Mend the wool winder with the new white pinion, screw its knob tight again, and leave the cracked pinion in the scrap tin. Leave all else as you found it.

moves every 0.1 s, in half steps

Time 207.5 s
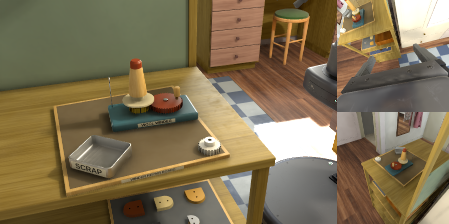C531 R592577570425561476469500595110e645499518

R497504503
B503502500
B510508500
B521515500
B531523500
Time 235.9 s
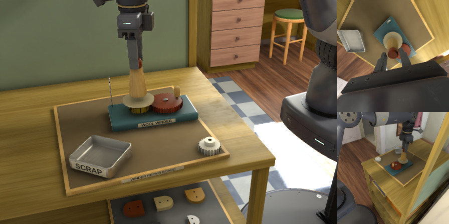C531 R476585453499600500517500599036e558514472

R502498501500590500500
R502498501500608500500
R502500501499612502500
R502500501499612502500
R503498503500612500500
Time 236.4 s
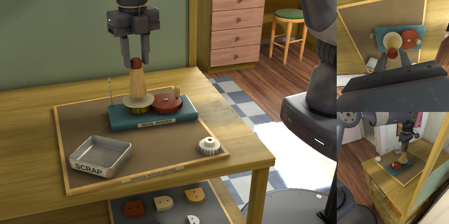C531 R476586454499600500592501540036e559514472

R502498501500612500500
R502498501500612500500
R502500501500612500500
R502500501500614500500
R502498501499614502500
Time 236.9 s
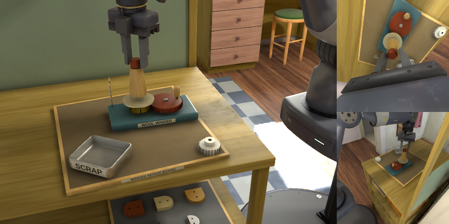C531 R476586454499600500586501449036e558514472

R502498501499612502500
R502498501500612500500
R502500501500612500500
R502500501500610500500
R502498501500610500500
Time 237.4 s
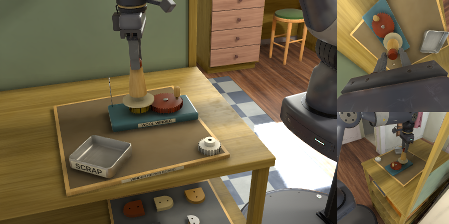C531 R476586454499600500490500401036e558514472

R502498501500612500500
R503498500499614502500
R503500500499612502500
R502498501500612500500
R502500501500614500500
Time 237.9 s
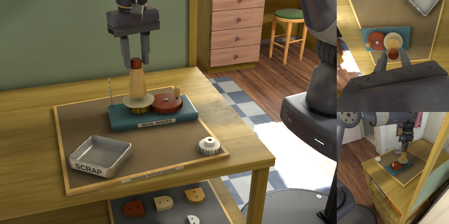C531 R476586454499600500408499460036e558514472

R502500501500614500500
R502498501500610500500
R502498501502612501500
R502500501502612501500
R502498501499612502500
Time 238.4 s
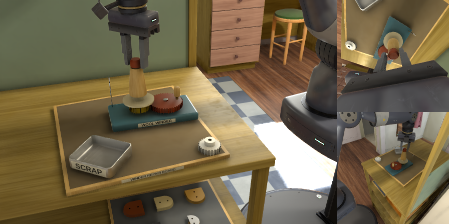C531 R476586453499600500419499559036e558514472

R502498501499600502500
R502498501500580500500
R502500501500552500500
R502500501500524500500
hold
